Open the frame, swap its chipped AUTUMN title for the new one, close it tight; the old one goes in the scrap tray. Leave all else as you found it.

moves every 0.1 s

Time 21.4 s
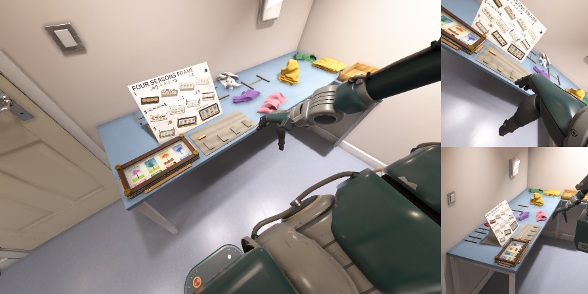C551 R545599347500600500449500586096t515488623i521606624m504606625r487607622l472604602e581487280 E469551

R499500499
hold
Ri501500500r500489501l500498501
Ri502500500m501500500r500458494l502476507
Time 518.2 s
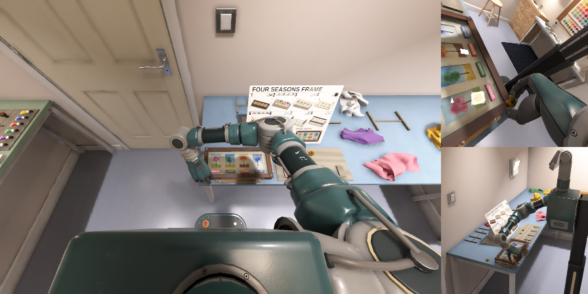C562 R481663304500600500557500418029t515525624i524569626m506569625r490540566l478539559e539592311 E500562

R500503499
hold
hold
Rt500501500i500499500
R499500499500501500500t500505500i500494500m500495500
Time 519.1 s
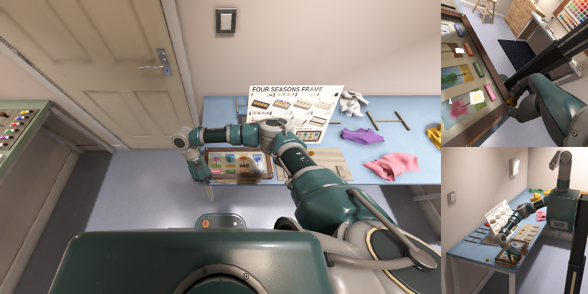C562 R481664304500600500549500413019t515529624i524563625m506564625r490540566l478539559e540593311 E500562

R501500498500528500500t502516495i499494498m500494497
R501500498500538500500t502516495i499493498r500500497l501501497
R501500497500545500500t503519494i499491497m499492497r500500497e537509489
R501499496500548501500t504522493i498490497m499491497r500500497l501500498
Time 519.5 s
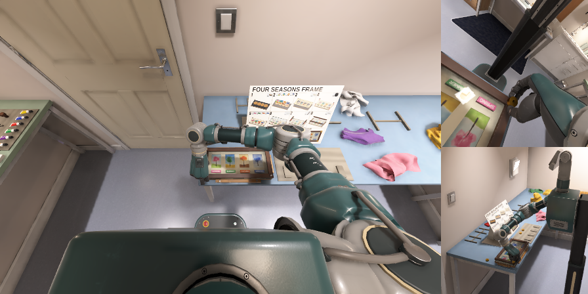C562 R481665303500600500492500400016t513531624i524561624m506563624r490540562l479540556e552597307 E500562

R501499496500549501500t504523492r500500497l500500498
R501499496499549501500t505522492i498492497r500500497l500500498
R501499495499549501500t505519494i499494498m500494497l500500498e542507477
R500499495500549500500t506515496i499495499m500495498r500501498l500501498
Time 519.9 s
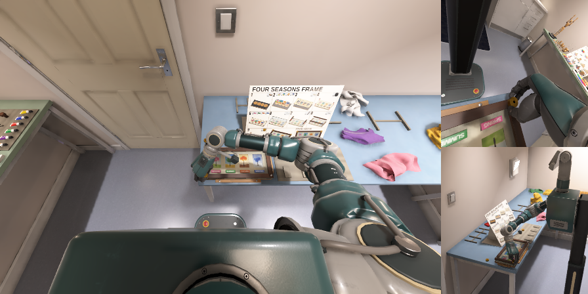C562 R482664303500600500427500432016t512531624i523561625m505563625r491540559l479540553e570600298 E500562

R500499495500548500500t506512496i500497499m500496498l500501498
R499499495500548501500t507510498i500497499m501497499r499501498
R499499494500549501500t506507498i500498499m501497499r499501499l500501499
R498499494500549501500t506507498i499497499m500495498l500501499
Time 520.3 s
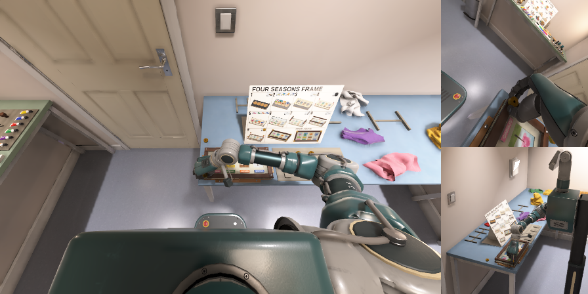C562 R481664303501600500400501497017t514531624i524562625m506566625r490541557l478541552e582605286 E500562

R497499495500549501500t505508498m500493497r500502499
R497499497500549501500t502510497i499496499m500490496
R497499499501549500500t500514495i499494498m500487494
R498499500501549500500t500515495m499485494
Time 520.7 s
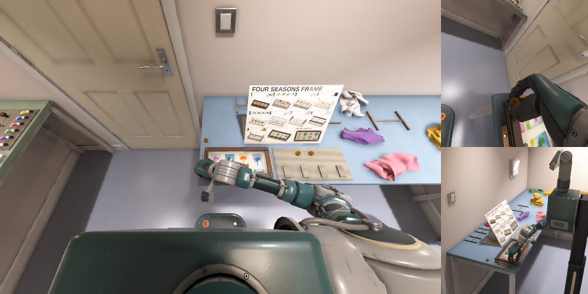C562 R480665302500600499423501564012t517535623i523559624m506566625r490543556l478542551e580618266 E500562

R498499500501549500500i499494498
R499499501501550500500i499495499
R499499501500548500500t500512496i500497499m500488495
R500498500500538499500t499509497i500498499m500489496
